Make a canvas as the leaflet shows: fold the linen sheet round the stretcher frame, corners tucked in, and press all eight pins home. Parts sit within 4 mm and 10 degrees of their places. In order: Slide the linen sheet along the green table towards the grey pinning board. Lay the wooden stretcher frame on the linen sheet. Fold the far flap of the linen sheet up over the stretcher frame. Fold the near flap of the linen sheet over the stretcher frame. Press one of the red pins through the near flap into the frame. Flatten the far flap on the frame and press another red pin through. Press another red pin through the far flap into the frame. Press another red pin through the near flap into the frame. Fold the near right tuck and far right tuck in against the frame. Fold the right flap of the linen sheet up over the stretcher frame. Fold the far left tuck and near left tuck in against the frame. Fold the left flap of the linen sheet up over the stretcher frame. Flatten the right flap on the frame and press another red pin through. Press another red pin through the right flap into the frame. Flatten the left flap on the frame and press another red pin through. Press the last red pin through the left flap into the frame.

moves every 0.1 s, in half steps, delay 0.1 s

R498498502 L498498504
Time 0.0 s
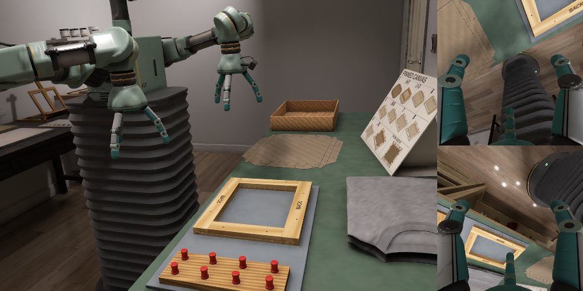C517 R440561466500600500531500595142t500418647i571541647m429541647e374507442 L507551530500600500469500405142t500582647i571459647m429459647e517494599

L504496504500494500500
L511496507500482500500
L523494508500470500500
L531492512500458500500
L537492513500450500500
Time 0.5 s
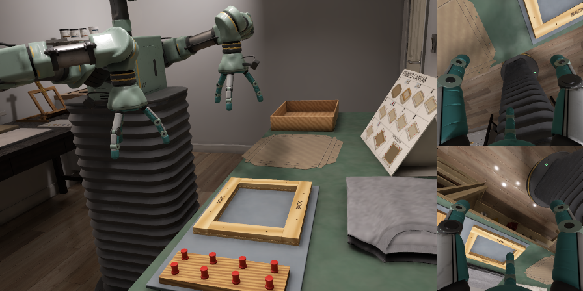C517 R440561466500600500531500595142t500418647i571541647m429541647e374507442 L509551530500600500478500402142t500582647i571459647m429459647e518494600

L539492515500446500500
L539492515500446500500
L539490515500446500500
L539490515500446498500
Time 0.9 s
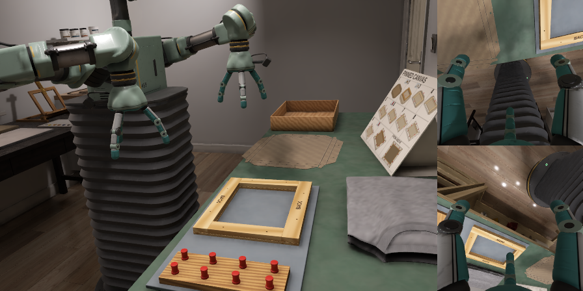C517 R440561466500600500531500595142t500418647i571541647m429541647e374507442 L515550532499600500502500400142t500582647i571459647m429459647e518495602

L539490515500446498500
L539492515500446498500
L541492515500446500500
L541492513500446500500
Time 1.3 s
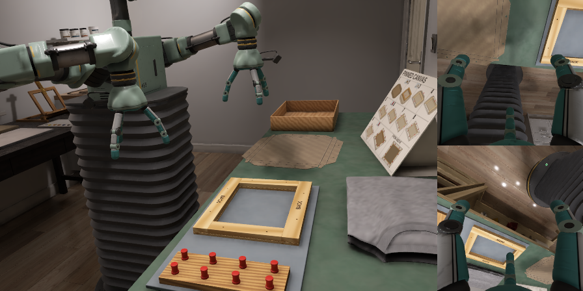C517 R440561466500600500531500595142t500418647i571541647m429541647e374507442 L521549533500600500531500405142t500582647i571459647m429459647e519495604

L541490513500446500500
L539490513500446500500
L539490515500446500500
L539490515500446498500e502510502
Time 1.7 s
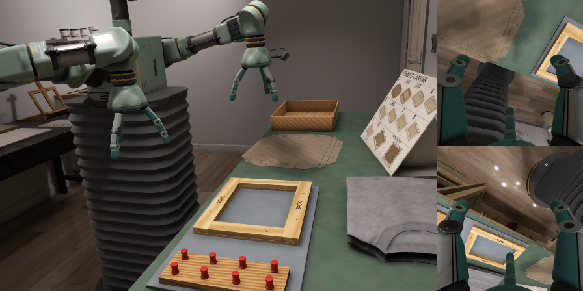C517 R440561466500600500531500595142t500418647i571541647m429541647e374507442 L527548535500600500556501417142t500582647i571459647m429459647e520495605

L539492515500446498500
L539492515500446498500
L539492515498446500500
L541490515498446500500
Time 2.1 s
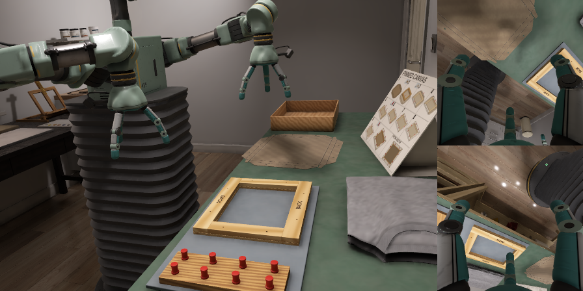C517 R440561466500600500531500595142t500418647i571541647m429541647e374507442 L535547537500600500580500440142t500582647i571459647m429459647e520496606

L541490515500446500500
L539490515500446500500
L539492513500446500500
L535492514500450500500
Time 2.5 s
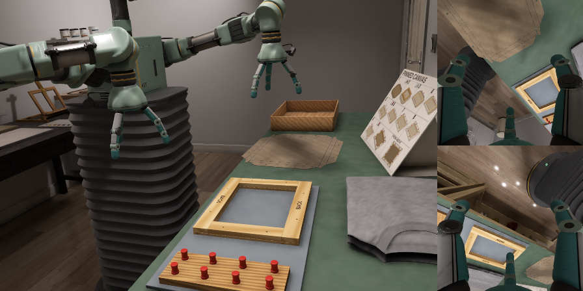C517 R440561466500600500531500595142t500418647i571541647m429541647e374507442 L541546539499600500594500465142t500582647i571459647m429459647e520496606

L531494512500458500500
L521494509500472498500
L511496507500484498500
L502496504
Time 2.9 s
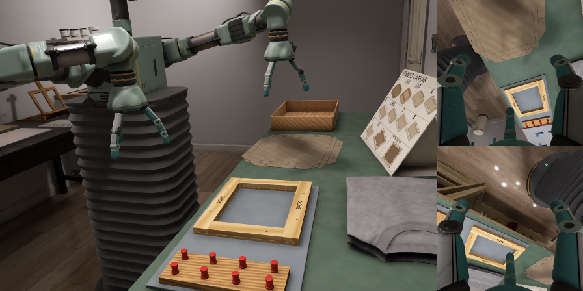C517 R440561466500600500531500595142t500418647i571541647m429541647e374507442 L546545540499600500599501485142t500582647i571459647m429459647e520496606

hold
hold
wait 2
L496496506
hold
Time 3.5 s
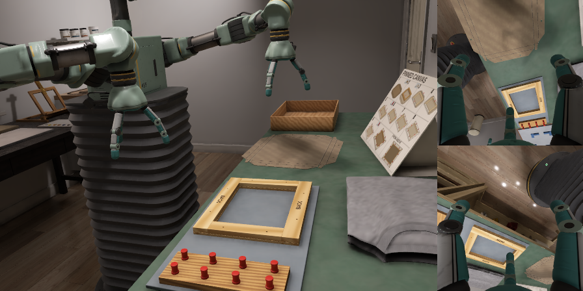C517 R440561466500600500531500595142t500418647i571541647m429541647e374507442 L546545540500600500599500488142t500582647i571459647m429459647e520496606

hold
L496496504
hold
hold
B503500501
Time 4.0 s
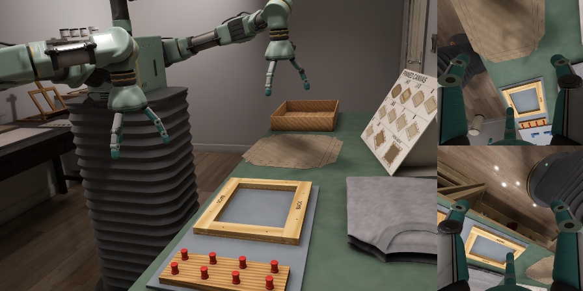C517 R440561466500600500531500595142t500418647i571541647m429541647e374507442 L546545541500600500599500488142t500582647i571459647m429459647e520496606

B510501505
B522503511
B533505516
B543506520
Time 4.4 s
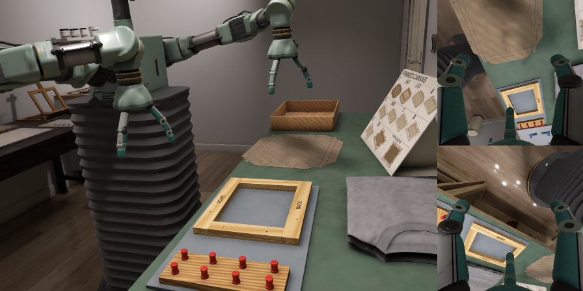C517 R449561466500600500529500596142t500418647i571541647m429541647e386508439 L553544543501600500600499490142t500582647i571459647m429459647e527496607

B549507523
B552508525
B551508525
B548507523
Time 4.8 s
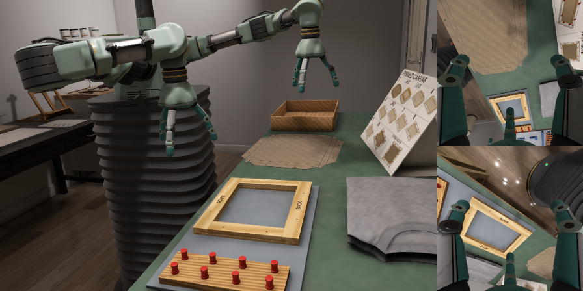C517 R475562465499600501523500597142t500418647i571541647m429541647e408508436 L575546548500600500600500496142t500582647i571459647m429459647e540496610

B541506520
B532504516
B521503511
B510501505
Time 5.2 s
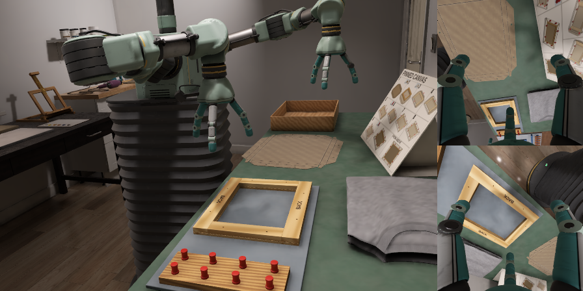C517 R497561467499600500518500598142t500418647i571541647m429541647e432507434 L591545554500600500600500501142t500582647i571459647m429459647e555496616

hold
R490496503
hold
hold
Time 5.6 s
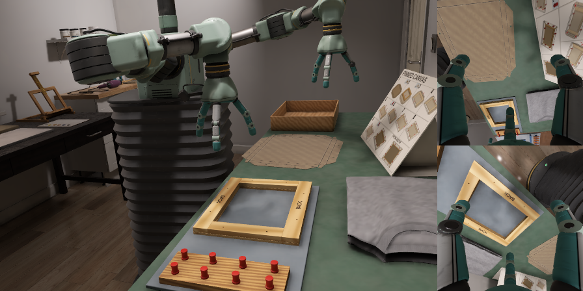C517 R496561467500600500518500598142t500418647i571541647m429541647e435507433 L591544555501600500600499502142t500582647i571459647m429459647e557496616

hold
hold
hold
hold
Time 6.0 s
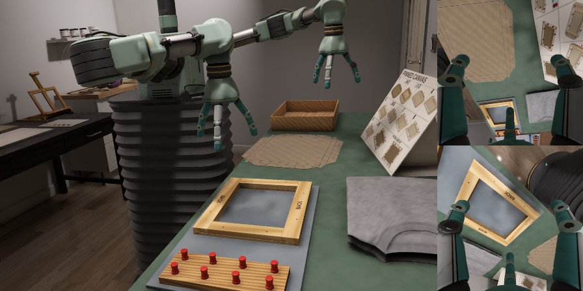C517 R498562467500600500518500598142t500418647i571541647m429541647e436508433 L593545555500600500600500502142t500582647i571459647m429459647e557496616

hold
L496496504
hold
hold
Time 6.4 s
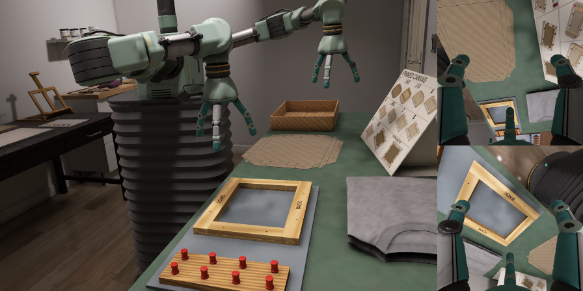C517 R497561467500600500518500598142t500418647i571541647m429541647e436507433 L592545555500600500600500502142t500582647i571459647m429459647e557496616

R512504527500496500500 L498498502
R524512554500490500500
R542522587500482500500
R556528610500478500500e673640510
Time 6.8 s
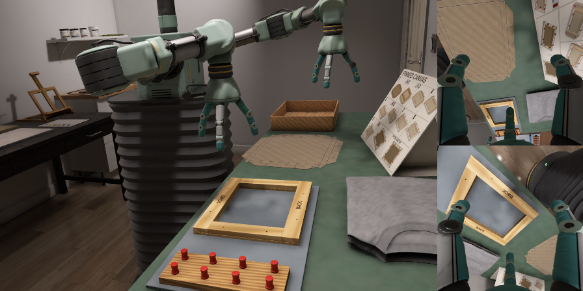C517 R500563472500600500514500599142t500418647i571541647m429541647e445518432 L592545555500600500600500502142t500582647i571459647m429459647e557496616

R565530626500474500500e690604527
R568528634500474500500e689560539
R568528634498472500500e682530547
R566530634498474498500e673516558
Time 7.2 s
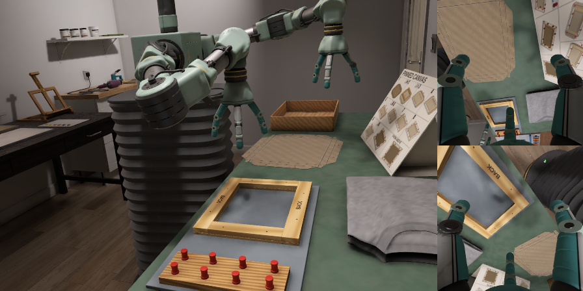C517 R511568491499600501500499600142t500418647i571541647m429541647e474532437 L592545555500600500600500502142t500582647i571459647m429459647e557496616

R565530632500474498500e661512569
R567532630500474498500e654510583
R567532630500474500500e645506590
R567532632500472500500e635508597
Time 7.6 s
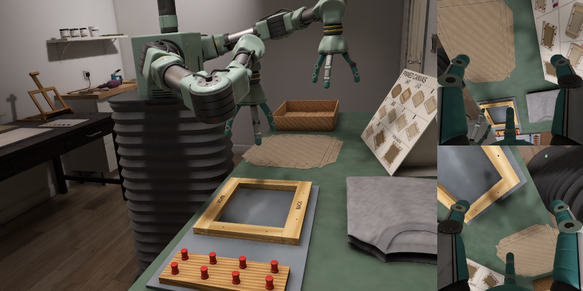C517 R522573511500600500486500599142t500418647i571541647m429541647e499533448 L592545555500600500600500502142t500582647i571459647m429459647e557496616

R567532632500472500500
R565532632502472500500
R565532632502474498500
R565532632502474498500
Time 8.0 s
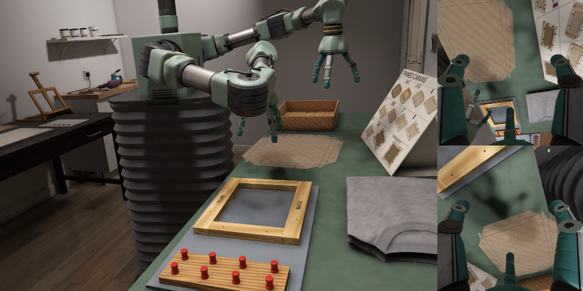C517 R531578528499600500474500596142t500418647i571541647m429541647e513534460 L592545555500600500600500502142t500582647i571459647m429459647e557496616

R567532632500474498500e583506618
R567532632500474500500e575498619
R567532632500474498500
R567532632500474498500
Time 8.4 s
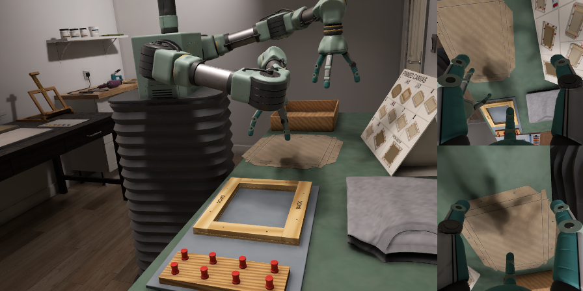C517 R541584548499600500461500592142t500418647i571541647m429541647e527536479 L592545555500600500600500502142t500582647i571459647m429459647e557496616

R565532630500474498500
R565534628500474498500
R558544614502476498500
R549558597502480498500
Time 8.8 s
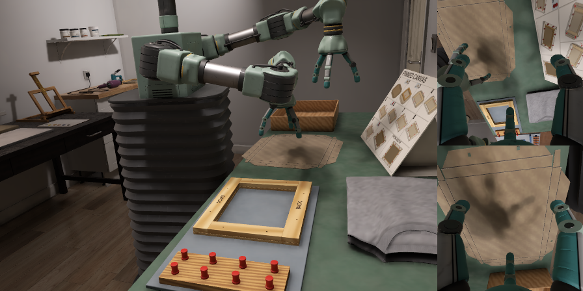C517 R552589568499600499448500586142t500418647i571541647m429541647e535536498 L592545555500600500600500502142t500582647i571459647m429459647e557496616

R533566566502486500500
R517566537
R507548516
hold
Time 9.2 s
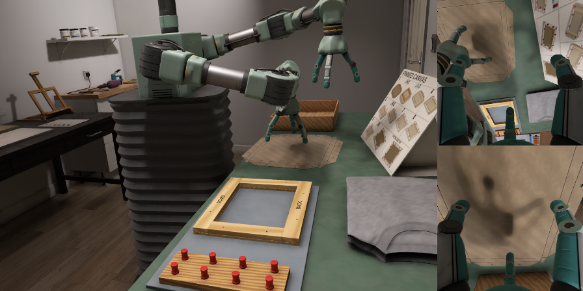C517 R558599579499600500442500581142t500418647i571541647m429541647e537540512 L592545555500600500600500502142t500582647i571459647m429459647e557496616

hold
hold
hold
hold
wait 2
